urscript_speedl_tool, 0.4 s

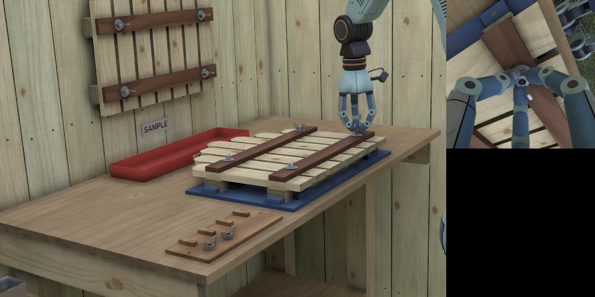R 326 374 1685, 3 100 3, -10 3 -99, 11, tips 0 -12 146, 14 7 147, -10 6 146. Base. Camera 467, -1 24 97, 100 6 0

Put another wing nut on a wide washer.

speedl(in_tool([-0.002, 0.001, 0.013, -0.02, 0.01, 0.50]), a=5)
rq_move(255)
set_thumb([0.000, 0.000, 0.000])
set_index([0.000, 0.000, 0.000])
set_middle([0.000, 0.000, 0.000])
set_base([0.000, 0.000, 0.000])
